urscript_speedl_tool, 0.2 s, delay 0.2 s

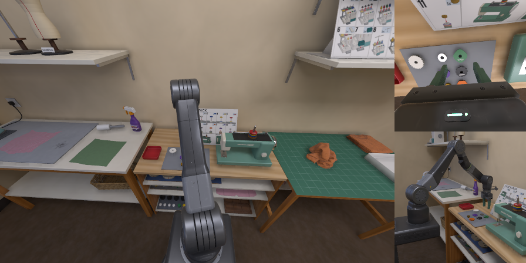R -28 666 724, 0 100 0, 100 0 -6, 63. Base. Camera 777, 0 62 79, 100 0 0

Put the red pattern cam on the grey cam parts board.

speedl(in_tool([-0.007, 0.073, -0.221, 0.00, 0.00, 0.00]), a=5)
rq_move(110)
set_base([0.000, 0.000, 0.00])
